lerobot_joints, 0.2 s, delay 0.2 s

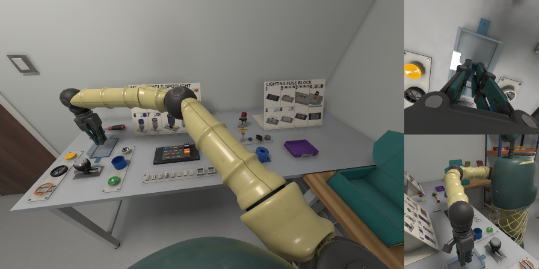R joints 102 -8 78 56 107 86 -105, 825 294 61, 0 -1 -100, -21 -98 1, 12. Torso joints 495. Base. Head -20 39. Camera 131 -29 534, 73 -27 -63, -34 -94 0
{"j1.pos": 101.9, "j2.pos": -8.2, "j3.pos": 77.9, "j4.pos": 56.1, "j5.pos": 107.2, "j6.pos": 85.7, "j7.pos": -105.4, "grip.pos": 10, "t1.pos": 494.5, "forward.pos": 0.0, "left.pos": 0.0, "turn_left.pos": 0.0, "pan.pos": -20.0, "tilt.pos": 39.0}

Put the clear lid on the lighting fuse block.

{"j1.pos": 105.1, "j2.pos": -8.4, "j3.pos": 80.0, "j4.pos": 54.3, "j5.pos": 108.9, "j6.pos": 89.3, "j7.pos": -106.5, "grip.pos": 0, "t1.pos": 494.6, "forward.pos": 0.0, "left.pos": 0.0, "turn_left.pos": 0.0, "pan.pos": -20.0, "tilt.pos": 39.0}
